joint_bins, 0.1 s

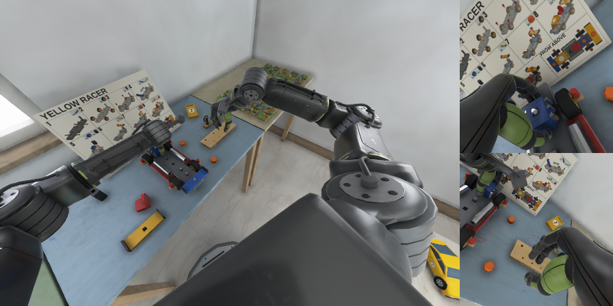R joints 56 63 -48 118 63 -73 30, 481 -251 184, 1 1 -100, 95 31 1, 21, tips 15 29 125, 24 65 125, 7 65 125, -9 40 66, -21 39 60. L joints 75 5 -90 72 31 -84 93, 609 0 83, 14 6 -99, -93 -35 -15, 52, tips 15 -13 124, 24 -80 126, 7 -81 125, -10 -42 61, -21 -40 57. Torso joints 361. Base. Camera 87 -42 583, 53 -33 -78, -53 -85 0

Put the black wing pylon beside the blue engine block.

128 128 128 128 128 128 128 56 128 128 128 128 128 128 128 128 128 128 128 128 128 128 128 128 128 128 128 128 128 128 140 128 128 128 128 128 128 128 128 128 128 128 128 128 128 129 128 128 128 128
